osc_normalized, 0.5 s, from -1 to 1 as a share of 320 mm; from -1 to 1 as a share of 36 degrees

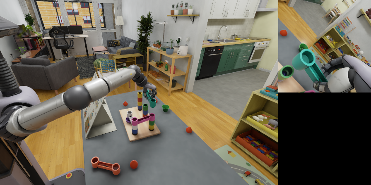R 680 -151 225, 0 1 -100, 99 -15 0, 17, tips 13 24 105, 19 54 105, 6 54 105, -9 36 47. Base. Camera 316 -720 636, 40 77 -49, 89 -46 0

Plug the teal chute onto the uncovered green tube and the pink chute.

[-0.001, 0.001, -0.070, 0.000, 0.000, 0.000, 0.94, 0.000, 0.000, 0.000, 0.000, 0.000, 0.000, 0.000, 0.000, 0.000, 0.000, 0.000, 0.000, 0.000, 0.000, 0.000]
